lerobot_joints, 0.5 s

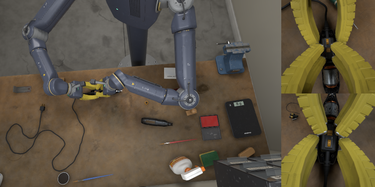R joints 60 33 -70 93 -100 88 -94, 527 -44 24, -33 62 -71, 88 47 0, 37. L joints 62 32 -77 122 76 -77 -133, 515 -19 53, 27 -54 -80, -88 -47 2, 12. Camera 635 302 991, -21 -9 -97, -40 92 0
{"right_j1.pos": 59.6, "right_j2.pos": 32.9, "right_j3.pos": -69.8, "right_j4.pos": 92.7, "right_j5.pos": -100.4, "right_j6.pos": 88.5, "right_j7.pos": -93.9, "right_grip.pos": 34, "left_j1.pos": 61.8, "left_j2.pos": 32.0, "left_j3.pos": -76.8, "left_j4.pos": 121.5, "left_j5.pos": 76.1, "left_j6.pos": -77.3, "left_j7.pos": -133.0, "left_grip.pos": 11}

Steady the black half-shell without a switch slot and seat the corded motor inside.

{"right_j1.pos": 59.5, "right_j2.pos": 32.9, "right_j3.pos": -69.7, "right_j4.pos": 92.7, "right_j5.pos": -100.4, "right_j6.pos": 88.4, "right_j7.pos": -93.8, "right_grip.pos": 27, "left_j1.pos": 61.7, "left_j2.pos": 32.0, "left_j3.pos": -76.8, "left_j4.pos": 121.5, "left_j5.pos": 76.0, "left_j6.pos": -77.2, "left_j7.pos": -133.1, "left_grip.pos": 35}
